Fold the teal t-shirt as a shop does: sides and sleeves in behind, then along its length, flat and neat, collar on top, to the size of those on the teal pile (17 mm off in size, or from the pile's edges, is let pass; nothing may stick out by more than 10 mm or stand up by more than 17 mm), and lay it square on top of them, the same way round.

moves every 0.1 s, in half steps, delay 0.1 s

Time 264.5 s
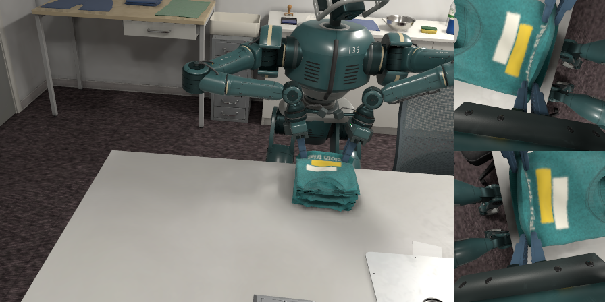C531 R569691567525596488495489401008e481633586 L601691564473596491506511599007e683605561

hold
hold
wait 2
R500502500496500500500 L500502500496500500505
R501502502493500499500 L500504500491500500500
R500504504493502499500 L501504502491500500500
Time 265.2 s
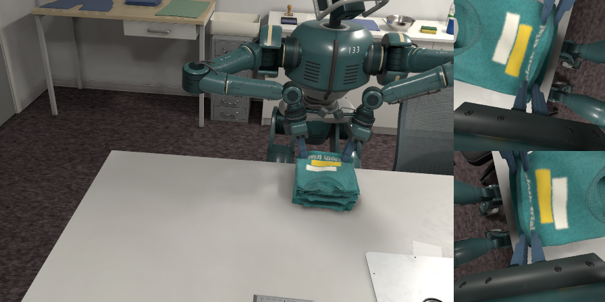C531 R569691567526596485495486401008e481634586 L601692564473596489506513599012e682605561

R500504504494502501507 L501504502491498500504
R500504504 L500504504
R499504507500500500511 L499504507500500500507
R500502509 L499502507
R500502509502500499507 L499502507502500499508
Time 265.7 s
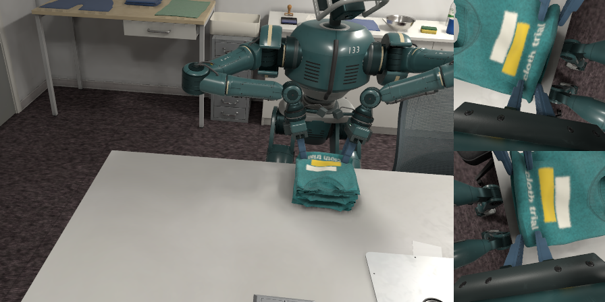C531 R569692569525595482494483402024e481634586 L601692566473595485505517598023e681606560

R500502509 L500502509
R500502509503500501508 L500502509503500501507
R500502509 L500502509
R499502507503500501507 L500502509503500501508
R499502507 L500502509
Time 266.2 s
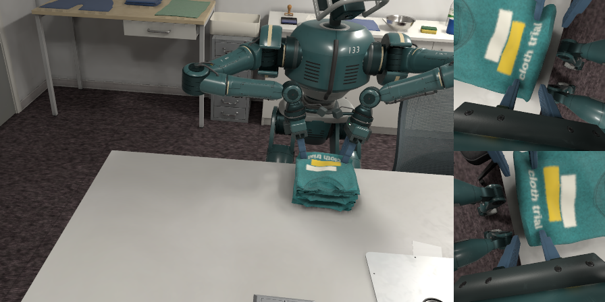C531 R569692571525596484494485401046e481635586 L601693568473595487505515599046e681606560

R500502509 L502502508502500499500
L500502504
L499500503
R500492500502498499500 L500492500
R500484500502498499497 L500484500501500502497
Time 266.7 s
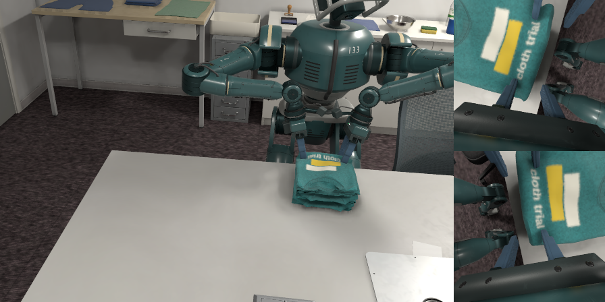C531 R569692572525596485494486401046e480635586 L601692569473596488505514599046e681606560

R500478496502500499500 L499478498
R500474496501500497500 L500474496504502503500e510480513
R501474493503500496500 L498474492
R500476491 L497476490503500501500
R499478487502500499500 L497480490503500501500
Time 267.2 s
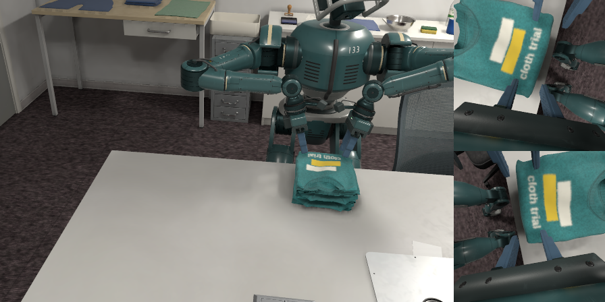C531 R569685571527595487494488401043e480631587 L600686568472595490506512599043e684602563

R499482487502500499497 L498482488502500503497
R499486487501500497500 L498486488
R499492489501500497500 L497490490501500502500
R499496494 L499494494
hold
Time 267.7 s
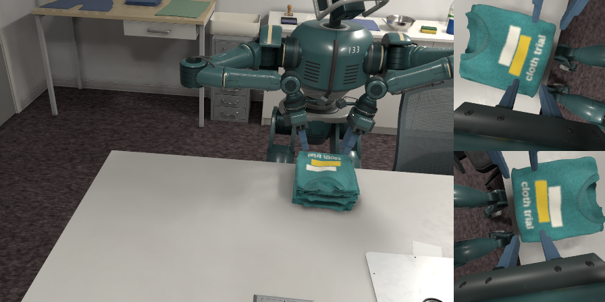C531 R568682568529595488494489401040e479630587 L600682565470595491506511599040e686601564

hold
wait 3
R498498480502500499495 L499500482502500499495
R496498461503500501490 L497498463503500501490
R496498447503500501500 L495498450503500501500
R495498443503500501495e508492489 L495498443502500499495
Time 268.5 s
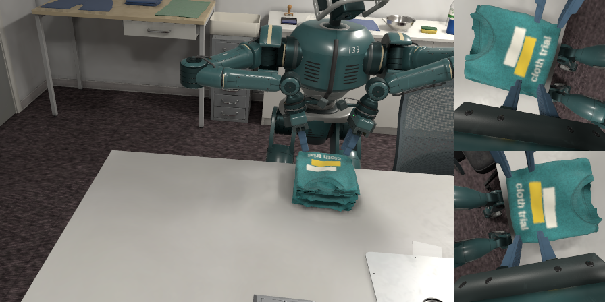C531 R568682562529595490494491401030e480630586 L600682560470595493506509599030e686603564

R494500439502500499500 L495500441503500498500e492506493
R494500437502500499495 L496500440504500500495e491506491
R493502438504500500500 L496502440504500500500e490508490
R495506441504500500495 L495506443504500500495
R495508446503500501500 L495506446503500501500
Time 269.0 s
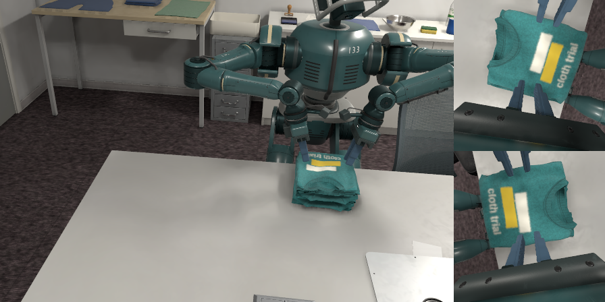C531 R566682546529595493494495400016e484629582 L598683543471596496506505600016e683606561

R496508452503500501495 L497508454503500501495
R497510458504500500500 L497510463504500500500
R497512465 L498512467
R496512472502502499500 L499512473502500499500
R498510480502502499490 L498512480503500501490
